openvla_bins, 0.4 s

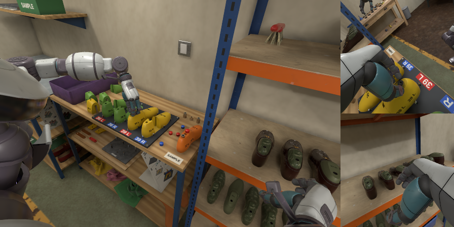R 308 211 476, -1 19 98, 97 -23 5, 80, tips 21 8 153, 30 108 155, 6 108 154. L -211 -13 964, -2 84 54, -65 -42 63, 18, tips 22 -39 153, 30 -79 155, 6 -75 154. Base. Camera 1514, 4 -82 -57

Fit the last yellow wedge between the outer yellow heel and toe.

128 128 128 128 128 128 171 128 128 128 128 128 128 128 128 128 95 105 134 130 156 151 54 128 130 128 128 126 127 128 124 128 128 128 128
